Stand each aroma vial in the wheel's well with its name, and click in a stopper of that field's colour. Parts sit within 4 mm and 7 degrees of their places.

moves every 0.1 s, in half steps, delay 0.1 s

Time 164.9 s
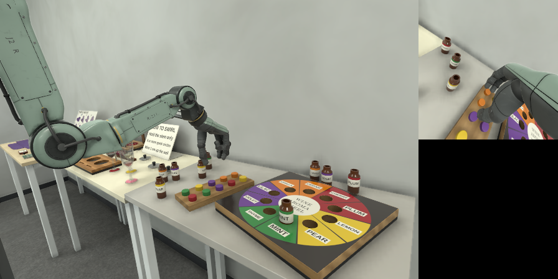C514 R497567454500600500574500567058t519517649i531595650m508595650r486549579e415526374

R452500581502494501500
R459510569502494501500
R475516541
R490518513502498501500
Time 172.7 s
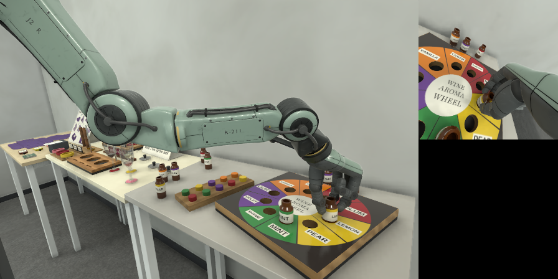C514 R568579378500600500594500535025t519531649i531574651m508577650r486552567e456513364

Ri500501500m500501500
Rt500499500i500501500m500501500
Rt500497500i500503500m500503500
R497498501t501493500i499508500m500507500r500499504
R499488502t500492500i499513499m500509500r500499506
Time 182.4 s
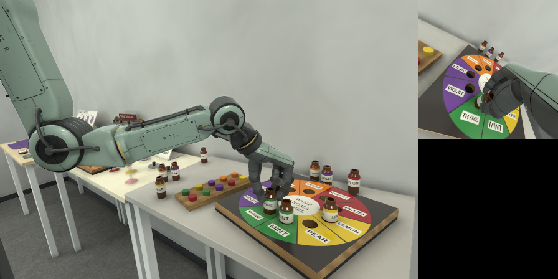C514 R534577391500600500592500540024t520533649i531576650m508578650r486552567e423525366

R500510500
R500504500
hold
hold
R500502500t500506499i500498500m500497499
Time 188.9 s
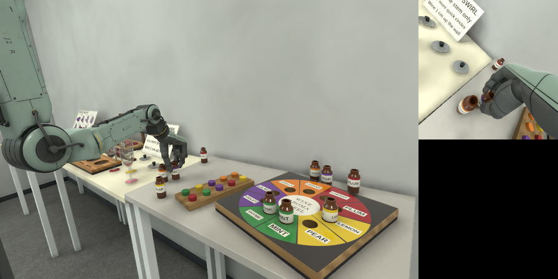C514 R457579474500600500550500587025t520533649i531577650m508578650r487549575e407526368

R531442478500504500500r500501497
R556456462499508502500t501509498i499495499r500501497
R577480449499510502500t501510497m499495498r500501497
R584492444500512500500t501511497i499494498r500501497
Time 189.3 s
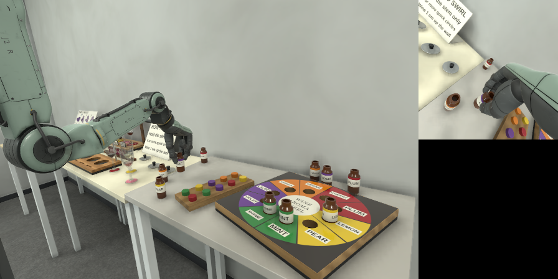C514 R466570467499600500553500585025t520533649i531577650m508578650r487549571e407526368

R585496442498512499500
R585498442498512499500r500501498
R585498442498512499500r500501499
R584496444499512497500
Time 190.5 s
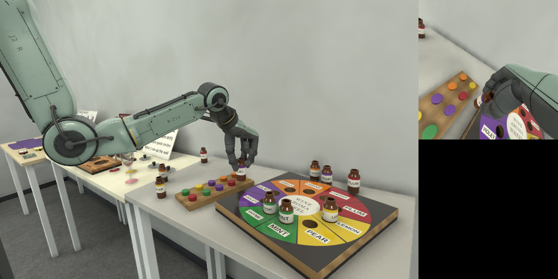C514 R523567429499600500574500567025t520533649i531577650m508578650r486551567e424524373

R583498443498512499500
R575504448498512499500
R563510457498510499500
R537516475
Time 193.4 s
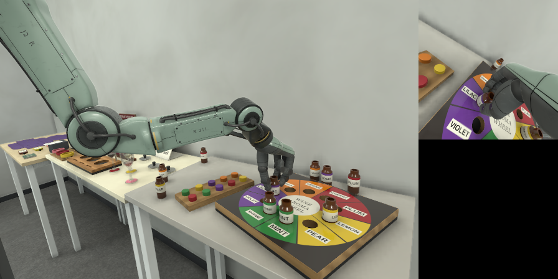C514 R544579415500600500581500559029t519530649i531578650m508579649r486551568e438521373

Rt500497500i500503500m500503500
Rt500494500i500508500m500507500r500499503
R500498500t501492499i500510500m500510500r500498507
R500488500t501491500i500511500m500512501r500497508
R497472501t501492500i500509500m500509501r500499507
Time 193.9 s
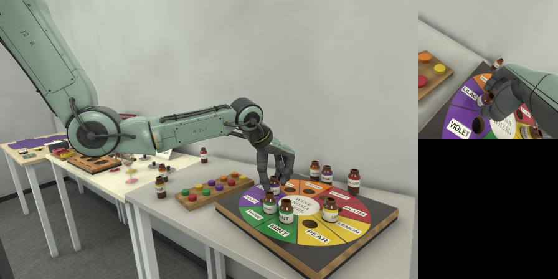C514 R544579415500600500581500559045t519523649i531587650m508588649r487549573e438521373

R490450506t500495500r500500505
R479434513502498501500r500500503
R452444528502494501500r500500502
R426466541499492502500
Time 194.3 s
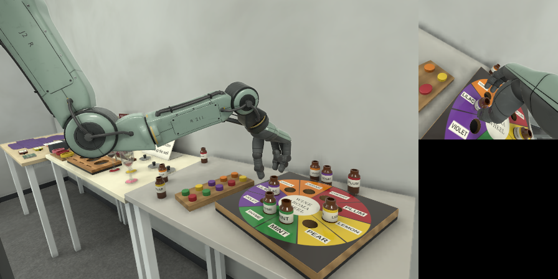C514 R540567417501600501580499560058t519517649i531594650m508595650r487548579e437521373

R412488549499490502500
R409498552500490500500
R410504550500490500500
R410504550501490503500
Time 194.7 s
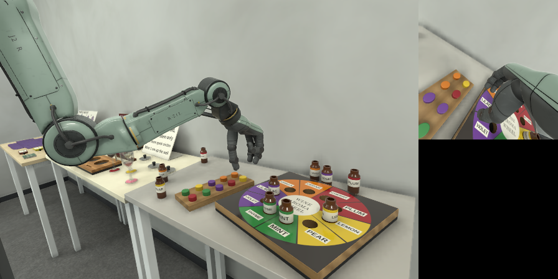C514 R521564428501600500576499565058t519517649i531594650m508595650r487549580e425524372

R411504551501490503500
R411504551499490502500
R410502550502488501500
R410502550502488501500
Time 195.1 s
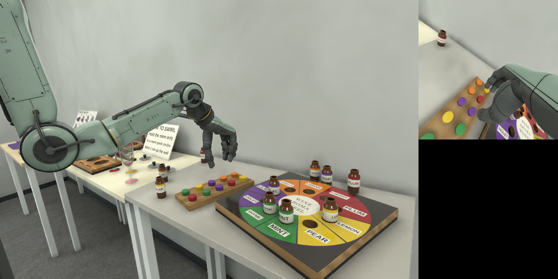C514 R501565439501600499571500571058t519517649i531594650m508595650r487549580e414526370

R411502551502490501500
R412502549501490503500
R412504549501490503500
R411504551502490501500
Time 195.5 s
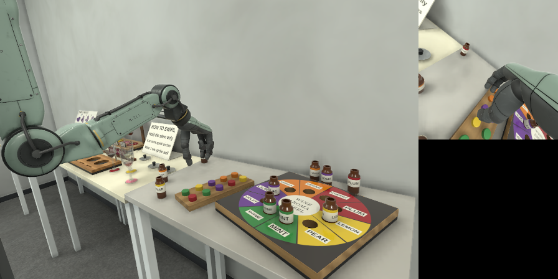C514 R479565452500600500564500577058t519517649i531594650m508595650r487549580e405526365

R410502550502490501500
R410502550499490502500
R411502551499490502500
R414504550502490501500
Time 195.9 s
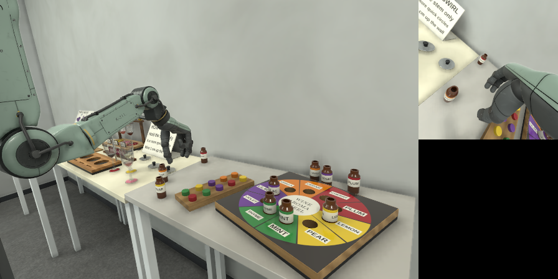C514 R461566461501600499559500581058t519517649i531594650m508595650r487549580e404526363

R422510545502490501500
R434516536501492503500
R460520521
R486520508502498501500
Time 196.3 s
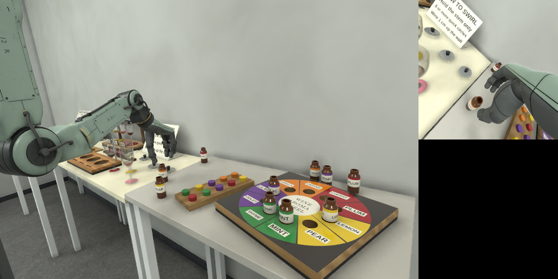C514 R445569470500600499554500584058t519517649i531594650m508595650r487549580e405526363

R499514502
R500508500
hold
R500502500
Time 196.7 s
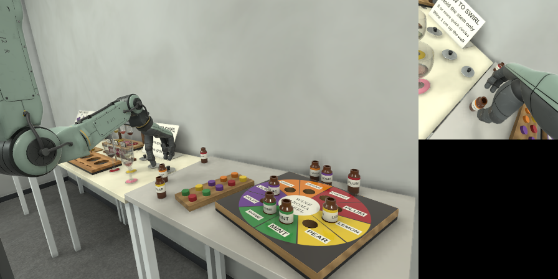C514 R445571471500600500554500584058t519517649i531594650m508595650r487549580e405526363

hold
hold
hold
R500508500t500504500i500496500m500496500
R500518500t500505500i500495500m500494500
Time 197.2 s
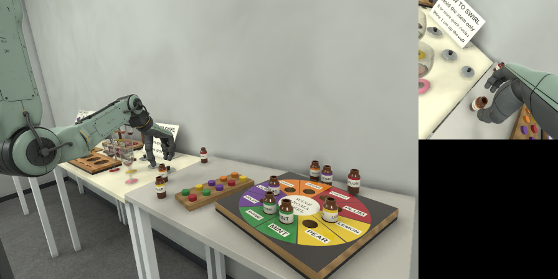C514 R445572471500600500554500584058t519517649i531594650m508595650r487549580e405526362

R501532498t500505500i500495500m500494500
R501540498t500505500i500494500m500494500
R500536500t500504500i500494500m500494500
R500524500t500504500i500494500m500494500
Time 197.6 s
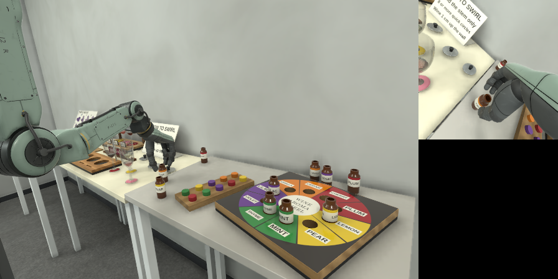C514 R445579471500600500554500584044t519524649i531587650m508586650r487549580e404526362

R500510500t500504500i500494500m500494500
Rt500505500i500494500m500494500
Rt500505500i500494500m500494500
Rt500505500i500494500m500494500
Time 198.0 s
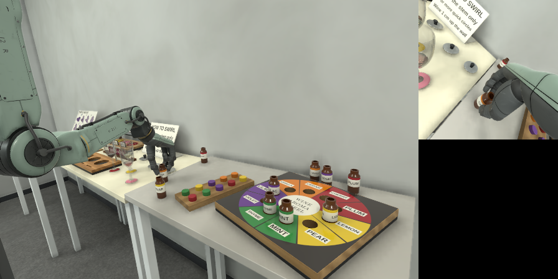C514 R445581471500600500554500584032t520528649i531580650m508580650r487549580e404526362

Rt500505500i500494500m501494500
Rt500500499i500494500m500499499
Rt500506499i500498499m500497498
Rt501511498i499498499m500496498r500500497
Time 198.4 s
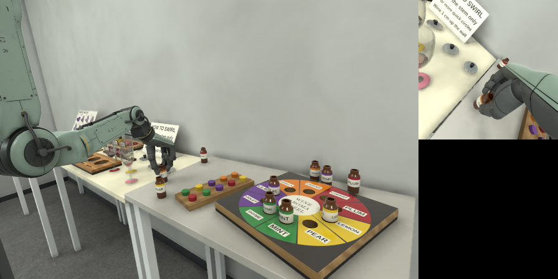C514 R445581471500600500554500584026t520529649i531574651m508575651r487549580e404526362

Rt501513497i499498498r500500496
Rt501509498i499497499
Rr500500497
Ri499496499m499495498r500500497
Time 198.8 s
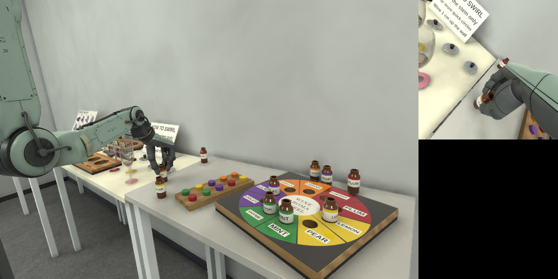C514 R445581471500600500554500584025t520531649i531575650m508576650r487549576e404526362

R500498500r500500497
R500488500t500509498r500501497
R505474498m500495498r500501497
R527462488500502500500i500495499r500501497
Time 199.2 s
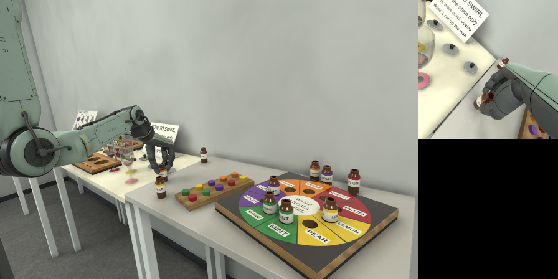C514 R445580471500600500554500584025t520531649i531575650m508576650r487549572e404526362

R552458477500506500500r500501497
R574466466500508500500
R589478461500510500500t500511498i499495498m500494498r500501498
R595486457500510500500r500501499
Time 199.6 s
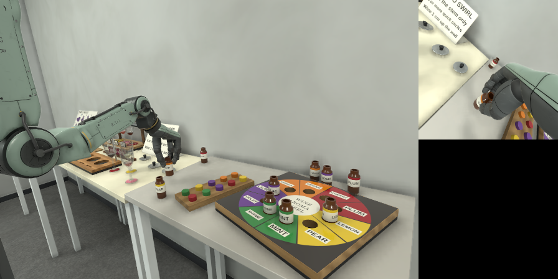C514 R458571465500600501557500582025t520531649i531575650m508576650r486551568e404526363

R595486457498510499500
R594486456498510499500
R594486456498510499500
R595486457498510499500
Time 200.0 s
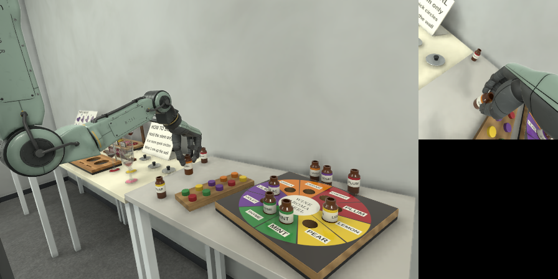C514 R476569457499600501563500578025t520531649i531575650m508576650r486551567e406526366

R595486457499510497500
R595486457499510497500
R594486456498510499500
R594484456498510499500
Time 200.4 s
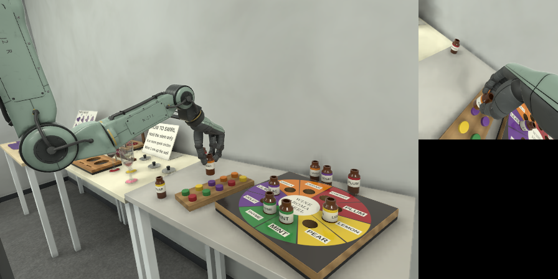C514 R497566447500600500568500573024t520531649i531574649m508576650r486551567e413526371

R594486456500510500500
R595486457501510498500
R595484457499510497500
R594484456498510499500
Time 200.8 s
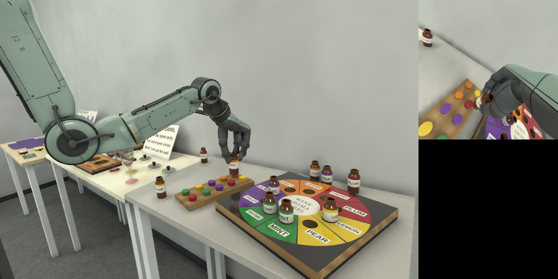C514 R521563436499600501574500567024t520531649i531574649m508576650r486551567e428523375

R593484458498510499500
R595484457499510497500
R595486457499510497500
R594486456498510499500
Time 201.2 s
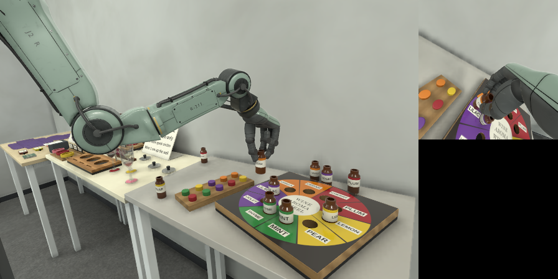C514 R540560427500600500578500562024t520531649i531574649m508576650r486551567e440520377

R593486458500510500500
R590500459501510498500
R582520461499508497500
R560544472499506497500
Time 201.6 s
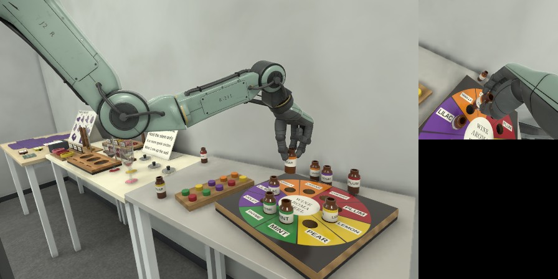C514 R560558418499600500583501556024t520531649i531574649m508576650r486551567e456512377

R537560484499504497500
R515552494
R502532501
R499516502
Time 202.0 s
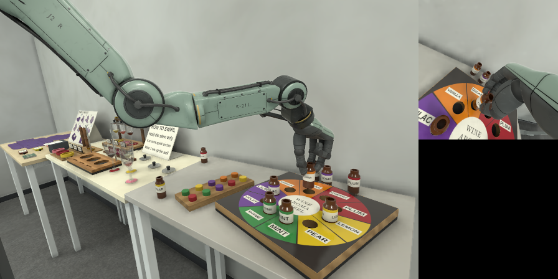C514 R570569413499600500584501554024t520531649i531574649m508576650r486551567e463508376

R497510501
hold
R499502502t501511497i499497499m500493497
hold
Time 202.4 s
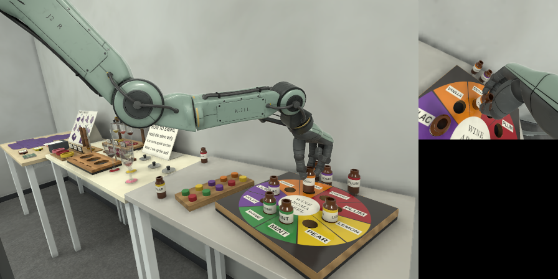C514 R570571413500600500584500554024t520531649i531574649m508576650r486551567e463508376

hold
hold
R503506499
R507512499
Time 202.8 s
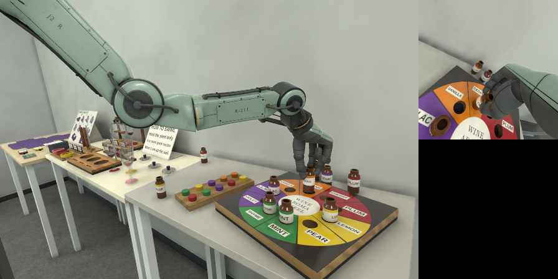C514 R570571414500600500584500554024t520531648i531574649m508576650r486551567e463508376

R506518501
R502524501
R498526499
R498522499
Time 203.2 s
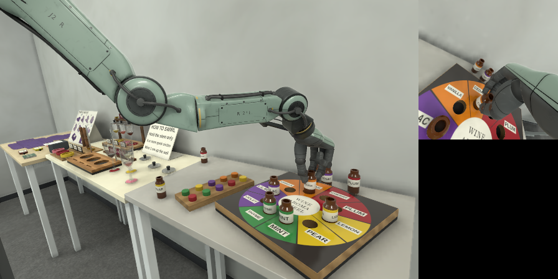C514 R571575414500600500584500554024t520531648i531574649m508576650r486551567e464507377

R500512500
hold
hold
R500506500t500509499i500498500m500495499
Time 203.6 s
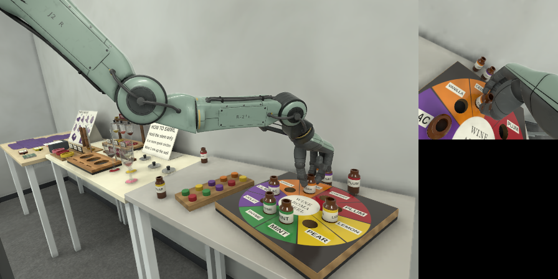C514 R571578414500600500584500554024t521531648i531574649m508575650r486551567e465506377

R500508500t500503500i500499500m500498500
Rt500500499i500501500m500501500
Rt500500499
Rt500500499i500501500m500502500
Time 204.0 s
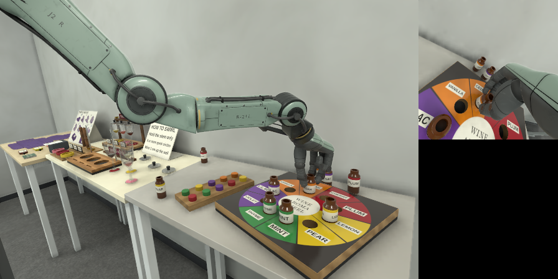C514 R571578414500600500584500554027t521529648i531575649m508576650r486551567e465506377

Rt500499500i500501500
Rt500497501i500504500m500503500
R498498499t499493501i500510500m500508500r500499503
R500486500t499491500i500512500m500512499r500497507
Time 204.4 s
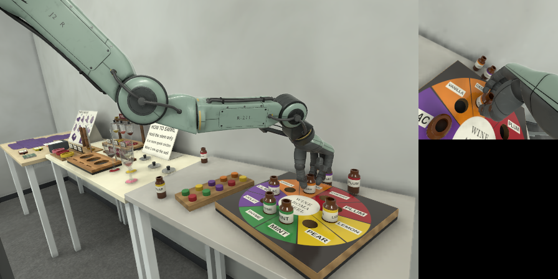C514 R571579414500600500584500554032t520527649i531578649m508579650r486551568e465506377

R498472503t499490500i500513501m500513500r500497508
R486454517i500510500m500510500r500499507
R471444534500498500500t500497500i500506500r500500505
R453460559500494500500t501500500
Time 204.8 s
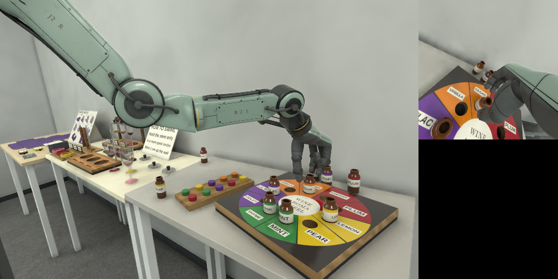C514 R569571416500600500584500554058t519516649i531593650m508594650r487548577e463508377

R439486576499494502500t500501500r500500502
R432500584499494502500
R432502584502492501500
R432504584502492501500
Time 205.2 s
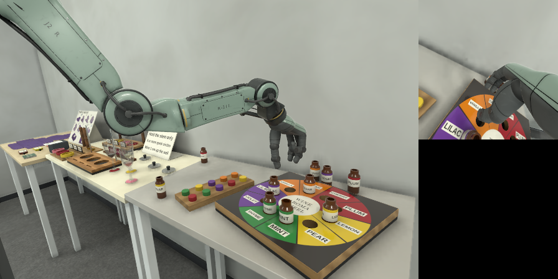C514 R556568433500600500582500558058t519517649i531595650m508595650r487548580e454513381

R432502584500492500500
R431500585500492500500
R432500584502492501500
R432502584501492503500
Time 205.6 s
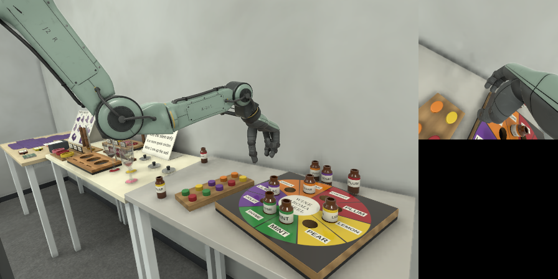C514 R540568451501600500578500563058t519517649i531595650m508595650r487548580e446516386

R434502584500494500500
R434502584500494500500
R432502584502492501500
R432500584502492501500
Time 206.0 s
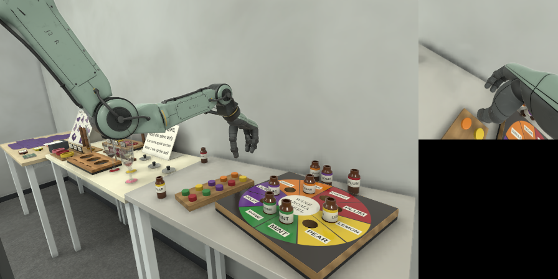C514 R524568472500600500574500567058t519517649i531595650m508595650r487548580e439516393

R432500584502492501500
R432500584500492500500
R433500582500492500500
R432500584502492501500
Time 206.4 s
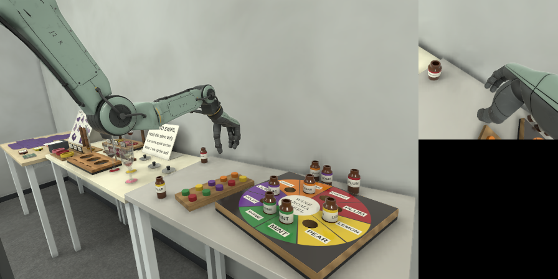C514 R511569489501600499570500571058t519517649i531595650m508595650r487548580e436516398

R432502584502494501500
R432502584500494500500
R435500583500492500500
R438500578502492501500
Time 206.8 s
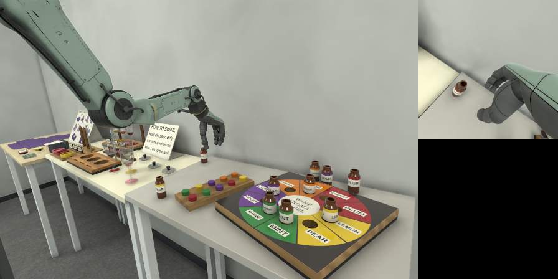C514 R496569507500600499567500575058t519517649i531595650m508595650r487548580e433513408

R444502567502494501500
R465506542
R485510519502498501500
R495512504
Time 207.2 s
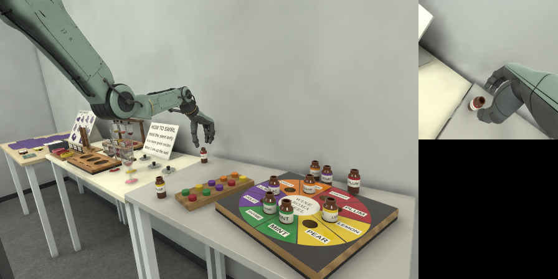C514 R486570519500600499564500577058t519517649i531595650m508595650r487548580e431509416

R499506502
R499504502
hold
hold
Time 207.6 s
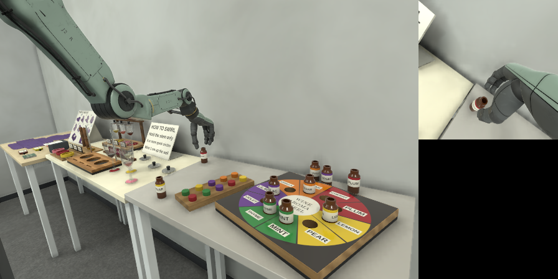C514 R485572520500600500564500577058t519517649i531595650m508595650r487548580e431508417

hold
hold
R501508498t500504500i500497500m500496500
R501518498t500505500i500495500m500495500
R500532500t500505500i500495500m500495500
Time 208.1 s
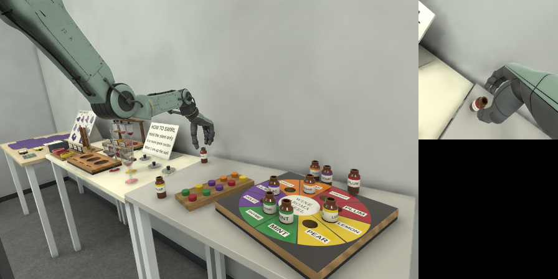C514 R485572520500600500564500577057t519518649i531594650m508594650r487548580e431508417

R500540500t500504500i500495500m500495500
R500534500t500504500i500495500m500495500
R502522501t500504500i500495500m500495500
R500510500t500504500i500495500m500495500
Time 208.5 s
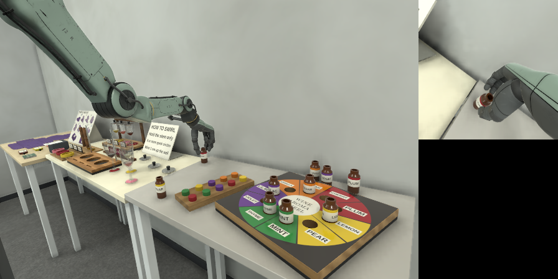C514 R485580520500600500564500577044t520524649i531587650m508587650r487548580e432507418

Rt500504500i500495500m500495500
Rt500504500i500495500m500495500
Rt500505500i500495500m500495500
Rt500505500i500495500m500495500
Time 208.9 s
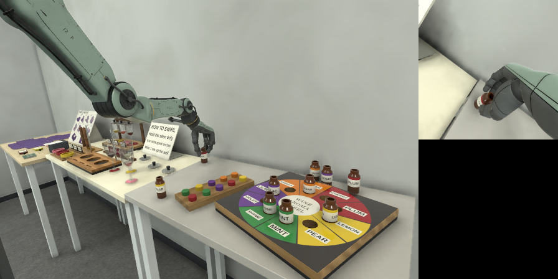C514 R485581520500600500564500577031t520529649i531580650m508580650r487548580e432507418

Rt500505500i500495500m500495500
Rt499500500i500495500m500500499
Rt500503499i500499500m500498499
Rt500507498i499499499m500497498r500500499
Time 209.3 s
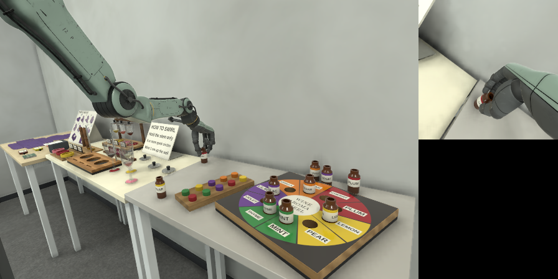C514 R485581520500600500564500577027t519530649i531575650m508578650r487548580e432507418

Rt501511498i499498499m500495499r500500496
Rt501509498
Ri500496499r500500496
Rr500500497
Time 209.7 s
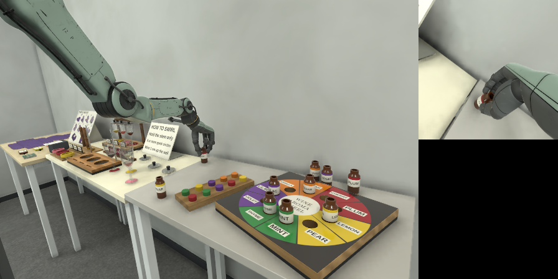C514 R485581520500600500564500577025t520532649i531576650m508578650r487548576e432507418

R500490500m499494498r500500497
R500476500t500509498i499496499r500501497
R502450501r500501497
R500428500r500501497
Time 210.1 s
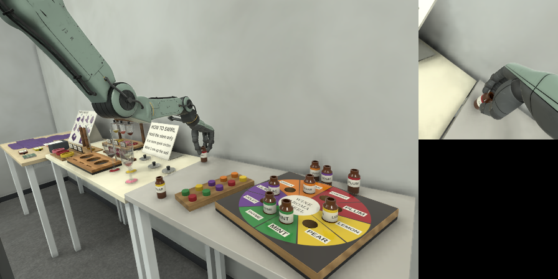C514 R485579520500600500564500577025t520532649i531575650m508577650r487549572e432508417

R500412500t501510498r500501497
R500406500t501511498i499495499m500494498
R500402500r500501498
R500402500r500502499
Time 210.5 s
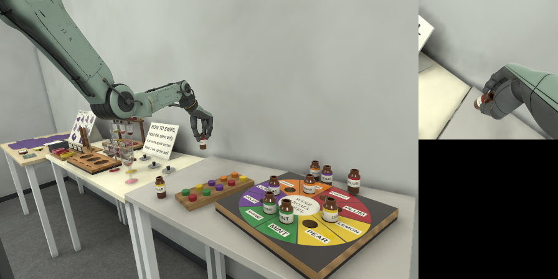C514 R485561520500600501564499577025t520532649i531575650m508577650r486550569e431508416

R501400503r500501499
R501400503
R500400500
R500400500
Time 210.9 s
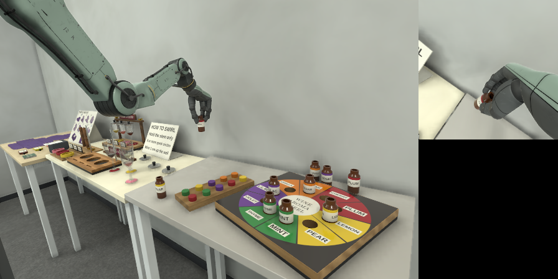C514 R485539520500600501564499577025t520532649i531575650m508577650r486552567e433506419

R502400501
R502402501
R500410500
R499420502
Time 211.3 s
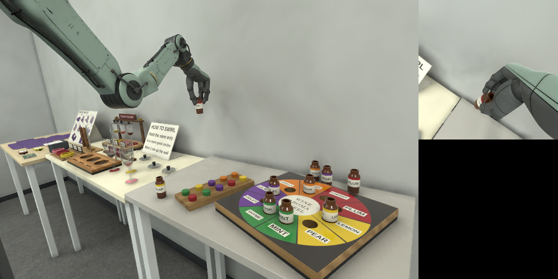C514 R485517520500600501564499577025t520532649i531575650m508577650r486552567e436501425

R499444502
R500466500
R500484500
hold
